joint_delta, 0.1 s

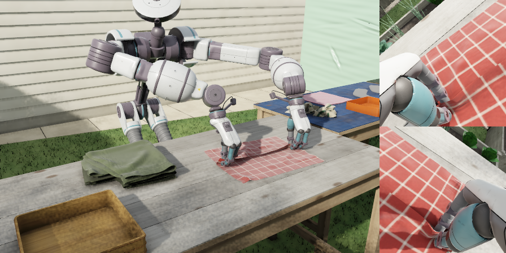R joints 130 28 -115 87 76 -59 68, 840 -66 823, -24 1 -97, 97 -4 -24, 0, tips 21 48 155, 30 68 156, 6 65 156. L joints 113 45 -89 80 75 -64 30, 872 266 822, -25 2 -97, -96 15 25, 1, tips 22 -46 154, 30 -69 155, 6 -66 155. Torso joints 368. Base. Camera 1803 -798 1383, -81 48 -33, 52 86 -2

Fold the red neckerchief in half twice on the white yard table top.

R497497499497501500499500t501510497i500494498m500495498 L499498498498500499499499t500493499i500505500m500505500 B500500500
